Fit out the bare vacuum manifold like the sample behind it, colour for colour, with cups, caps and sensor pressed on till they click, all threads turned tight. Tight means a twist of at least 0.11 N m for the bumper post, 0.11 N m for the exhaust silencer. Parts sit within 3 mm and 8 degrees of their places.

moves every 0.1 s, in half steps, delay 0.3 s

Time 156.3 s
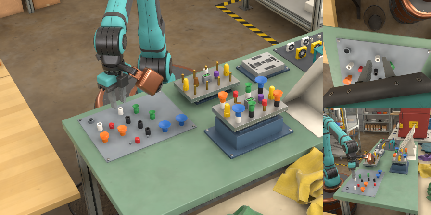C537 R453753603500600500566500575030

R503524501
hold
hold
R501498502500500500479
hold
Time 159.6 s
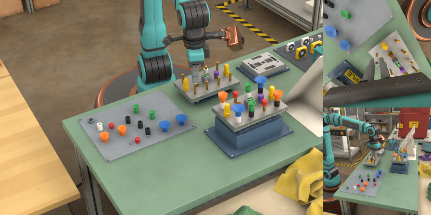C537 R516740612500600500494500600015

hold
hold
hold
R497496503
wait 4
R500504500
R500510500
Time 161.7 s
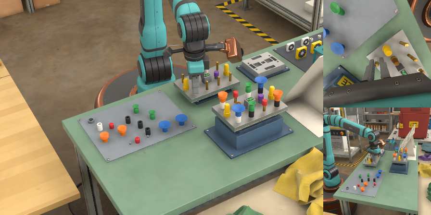C537 R516751612500600500494500600015

R500500500500500500508
hold
hold
R499490503
R499478503
R494456500
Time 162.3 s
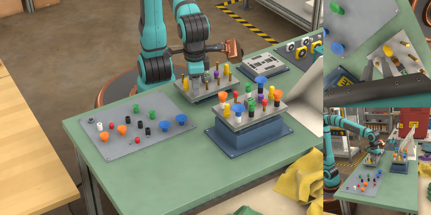C537 R516751612500600500494500600023

R484430497
R460428488500506500507
R427450475500514500500
R397482466501524502500
R382502458501532502500
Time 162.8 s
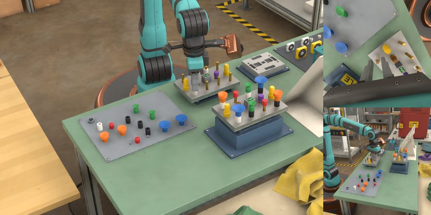C537 R515745612500600500494500600023

R377512458501536502500
R377514458498540501500
R375514458498542501500
R375514458498544501500
R375516458501544502500
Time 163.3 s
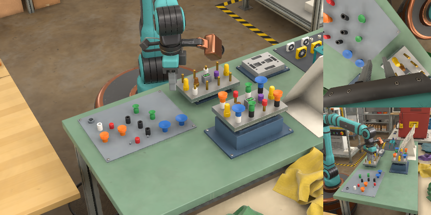C537 R495741604500600501512499599030

R377516458501544502500
R377516458499542503500
R377516458499540503500
R377516458499536503500
R380518459499532503500
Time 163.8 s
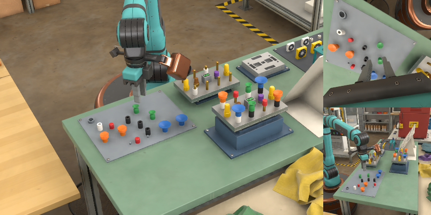C537 R469744595501600501542499591030

R397524466499526503500
R424532474
R455532485501508502500
R479526492
hold
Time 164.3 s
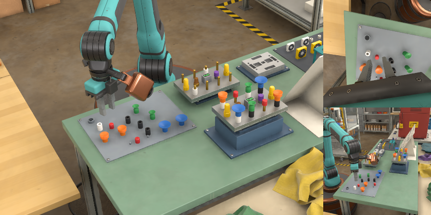C537 R444748586501600500564500577030

R499506503
hold
hold
hold
hold
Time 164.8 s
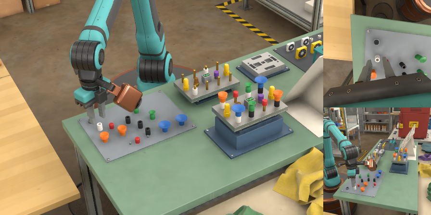C537 R438753583500600501566500575030

hold
R503496501
R504496501
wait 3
R504510501
R506522498
R508534498
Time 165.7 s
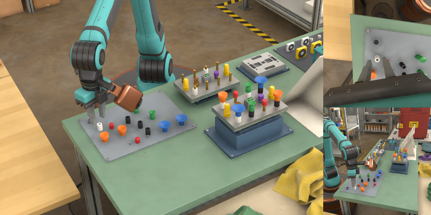C537 R438754583500600500566500575030

R506534498
R504522501
R503510501
hold
R501498502498500501479
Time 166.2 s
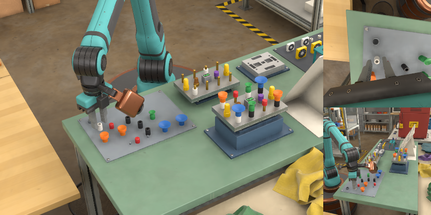C537 R439759583500600501566500575030

hold
hold
hold
hold
hold
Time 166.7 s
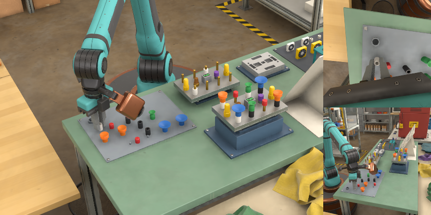C537 R439760583500600500566500575014

R503482503
R508468506
R528448521500504500500
R551438536500508500500
R581442556500514500500
R598454569500518500500
R609466576499524498500
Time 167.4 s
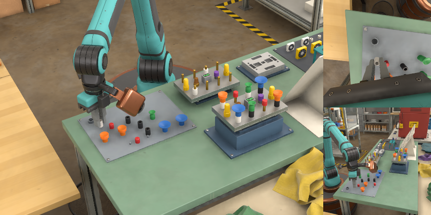C537 R440756584500600500567500574014

R612470580499526498500
R614470579501528497500
R614470581502530499500
R612470580502530499500
R612472580500530500500
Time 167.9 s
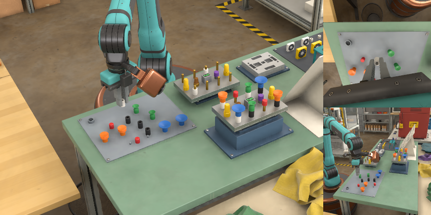C537 R460747597500600499577501564014

R612472580499528498500
R612470580499528498500
R612472580499526498500
R606476575499522498500
R588492564499516498500
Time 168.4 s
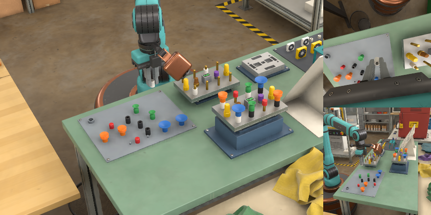C537 R484741614499600500589501546014

R566508548501510497500
R538518528
R519516513
R506508504500500500500
R501502502
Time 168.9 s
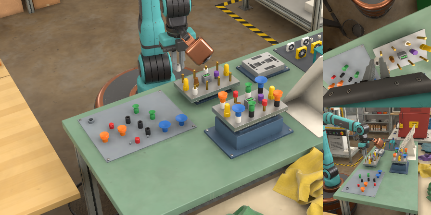C537 R504738629500600499595501532014

hold
hold
hold
hold
R499498503
R496498501
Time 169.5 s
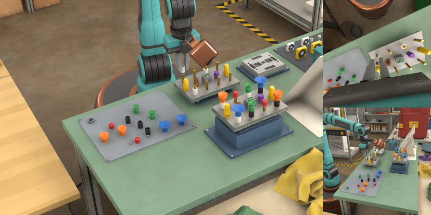C537 R506741630500600500595500532014

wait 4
R500504500
R500510500
R500518500
R500524500
R501530502
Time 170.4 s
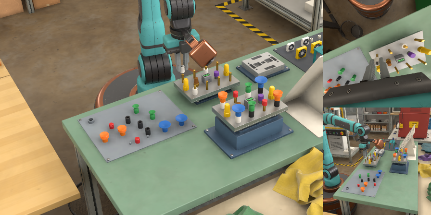C537 R506741630500600500595500532014

R499534503
R499536503
R499534503
R499524503
hold
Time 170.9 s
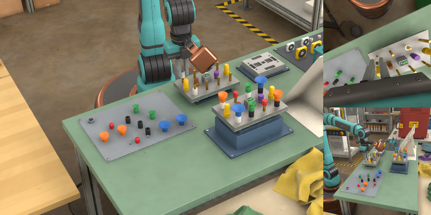C537 R506747630500600500595500532014

hold
hold
R499500503500500500510
R499500503500500500509
hold
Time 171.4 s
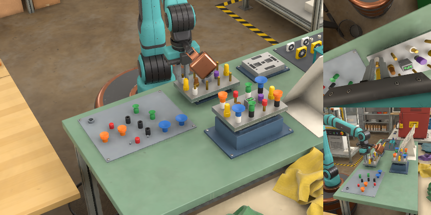C537 R506751630500600500595500532014

R500498500
R500496500
R500484500
R500468500
R496440493
R487422479500502500507
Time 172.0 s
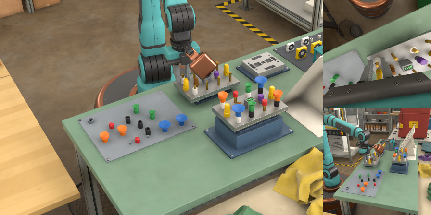C537 R506752630500600500595500532023

R468438447
R452470415500504500500
R440502393500504500500
R435516384500506500500
R435520384500506500500
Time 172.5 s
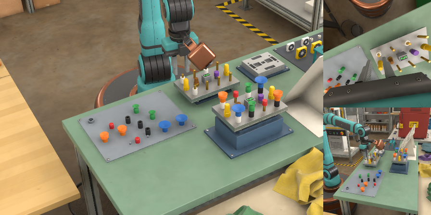C537 R504740626500600500595500531030

R435520384498506501500
R435522384498506501500
R436522386499506503500
R437524388501506502500
R440526393
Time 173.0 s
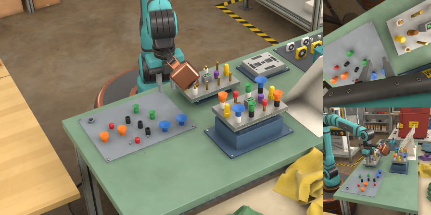C537 R491743602501600501596499527030

R452532415498504501500
R466536441
R482530470
R494520487
hold
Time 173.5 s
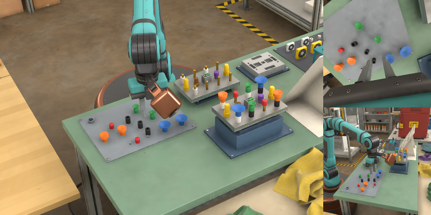C537 R479749578500600501597500524030

hold
hold
hold
R501512502
R501524504
